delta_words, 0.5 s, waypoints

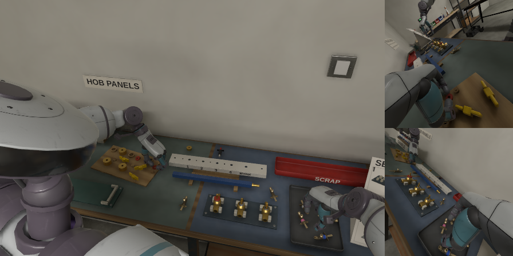R 371 857 655, -8 99 9, -19 -11 98, 28, tips 21 24 153, 22 91 155, 9 54 93. L -189 945 1004, 0 100 1, -87 0 49, 7, tips 24 -38 133, 27 -73 136, 8 -56 79. Base. Camera 954, -2 59 81, 100 3 0

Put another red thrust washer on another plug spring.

R up 1 close 1t500501500i500499500m500500500 L right 1 up 61 near 1 tipaway 0 close 7t501494499i501505498m500500500 B500500500
